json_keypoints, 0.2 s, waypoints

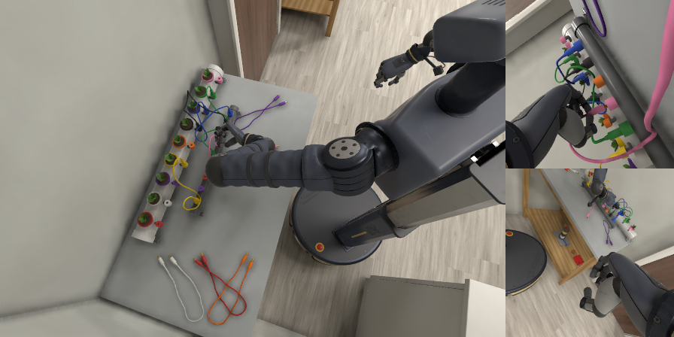R 308 -279 140, 0 0 -100, 34 94 0, 12, tips 18 28 107, 18 66 108, 6 44 74, -10 41 66, -21 39 60. L 507 405 104, 34 92 -17, -94 34 0, 0, tips 18 -38 105, 19 -53 107, 6 -43 72, -10 -40 63, -21 -39 57. Base. Camera -9 483 1106, 30 -13 -94, -54 -84 -5
{"right": {"points": [307.8, -279.0, 259.5, 302.7, -294.1, 139.6, 313.6, -264.5, 139.5], "thumb": [17.8, 28.1, 106.7], "index": [17.9, 65.5, 108.2], "middle": [5.9, 43.8, 74.3], "ring": [-9.8, 40.7, 66.0], "little": [-21.4, 38.7, 59.6]}, "left": {"points": [465.9, 294.0, 124.8, 497.2, 408.4, 103.9, 516.0, 401.5, 103.9], "thumb": [17.7, -37.5, 105.3], "index": [19.1, -53.2, 106.8], "middle": [5.9, -43.2, 71.5], "ring": [-9.7, -40.0, 63.2], "little": [-21.2, -39.0, 57.3]}, "base": [0.0, 0.0, 0.000]}

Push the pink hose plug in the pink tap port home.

{"right": {"points": [307.9, -279.1, 259.4, 302.8, -294.2, 139.5, 313.6, -264.7, 139.4], "thumb": [17.8, 27.9, 106.7], "index": [17.9, 65.6, 108.1], "middle": [5.8, 43.8, 74.5], "ring": [-9.9, 40.8, 65.5], "little": [-21.2, 38.7, 59.6]}, "left": {"points": [464.6, 293.7, 120.6, 495.9, 408.1, 99.8, 514.7, 401.2, 99.8], "thumb": [20.4, -54.8, 94.8], "index": [23.2, -36.2, 95.4], "middle": [5.9, -43.2, 68.5], "ring": [-9.8, -40.4, 61.1], "little": [-20.2, -40.0, 54.3]}}
